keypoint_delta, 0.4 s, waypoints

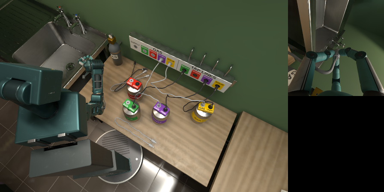R -458 1000 735, -66 28 70, -8 -95 31, 12, tips 0 -13 149, 15 9 150, -11 6 149. Base. Camera 1293, -2 91 41, 100 2 0

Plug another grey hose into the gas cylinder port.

R493497525560505542592492555t500525484i467481473m533481472 B500500500
